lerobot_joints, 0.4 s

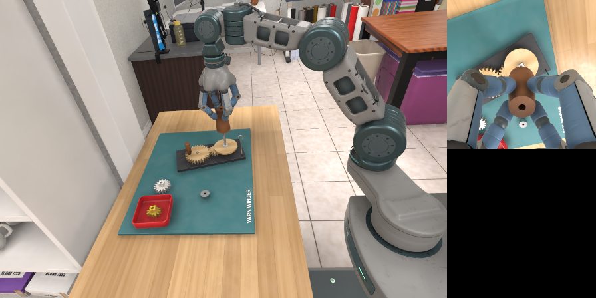R joints 80 -56 30 60 -13 91 -130, 500 -333 180, 0 0 -100, -46 89 0, 29, tips 0 -23 157, 24 0 157, 0 25 157, -24 0 157. Torso joints 561. Base. Camera 414 386 607, 10 -78 -62, -99 -5 -10
{"j1.pos": 79.9, "j2.pos": -55.6, "j3.pos": 29.7, "j4.pos": 59.8, "j5.pos": -12.6, "j6.pos": 90.6, "j7.pos": -129.5, "grip.pos": 18, "thumb_x.pos": 0.0, "thumb_y.pos": -23.2, "thumb_z.pos": 156.5, "index_x.pos": 24.0, "index_y.pos": 0.0, "index_z.pos": 157.2, "middle_x.pos": 0.0, "middle_y.pos": 25.2, "middle_z.pos": 156.8, "ring_x.pos": -24.5, "ring_y.pos": 0.0, "ring_z.pos": 156.7, "t1.pos": 560.7, "forward.pos": 0.0, "left.pos": 0.0, "turn_left.pos": 0.0}

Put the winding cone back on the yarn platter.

{"j1.pos": 80.2, "j2.pos": -55.7, "j3.pos": 29.8, "j4.pos": 60.3, "j5.pos": -12.6, "j6.pos": 89.9, "j7.pos": -129.6, "grip.pos": 9, "thumb_x.pos": 0.0, "thumb_y.pos": -9.4, "thumb_z.pos": 149.9, "index_x.pos": 2.2, "index_y.pos": 0.0, "index_z.pos": 146.3, "middle_x.pos": 0.0, "middle_y.pos": 3.3, "middle_z.pos": 145.9, "ring_x.pos": -3.5, "ring_y.pos": 0.0, "ring_z.pos": 146.7, "t1.pos": 560.5, "forward.pos": 0.0, "left.pos": 0.0, "turn_left.pos": 0.0}
